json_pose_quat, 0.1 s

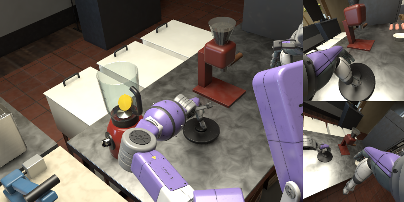R 482 -50 409, 0 0 -100, 100 0 0, 96, tips 15 -12 123, 21 106 124, 4 106 125, -13 107 122. L 690 140 79, 9 -36 -93, -100 -2 -9, 66, tips 15 -7 125, 21 -87 126, 4 -87 125, -12 -88 122. Camera -298 280 977, 78 4 -62, -2 -100 -9
{"right": {"position": [0.482, -0.050, 0.409], "rotation": [0.001, 0.707, 0.707, 0.000], "gripper": 0.096, "thumb": [0.015, -0.012, 0.123], "index": [0.021, 0.106, 0.124], "middle": [0.004, 0.106, 0.125], "ring": [-0.013, 0.107, 0.122]}, "left": {"position": [0.690, 0.140, 0.079], "rotation": [0.098, 0.696, -0.693, 0.160], "gripper": 0.066, "thumb": [0.015, -0.007, 0.125], "index": [0.021, -0.087, 0.126], "middle": [0.004, -0.087, 0.125], "ring": [-0.012, -0.088, 0.122]}}

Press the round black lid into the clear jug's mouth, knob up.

{"left": {"position": [0.690, 0.141, 0.076], "rotation": [0.097, 0.696, -0.693, 0.161], "thumb": [0.015, -0.006, 0.125]}}
